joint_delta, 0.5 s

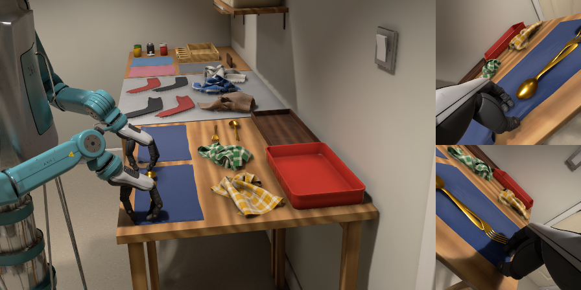R joints -8 20 -31 119 -14 -70 42, 344 -157 18, 0 0 -100, 100 -6 0, 22, tips 15 28 124, 21 65 125, 4 65 125. L joints 9 31 -50 116 -6 -71 55, 360 134 18, 0 0 -100, -100 6 0, 23, tips 15 -28 125, 22 -66 126, 4 -65 125. Torso joints 388. Base. Camera 347 -1220 603, 17 92 -37, 98 -19 -3

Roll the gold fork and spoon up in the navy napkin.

R499499500490498511503501t500500500i500500500m500500500 L498499499493496508502501t500500500i500500500m500500500
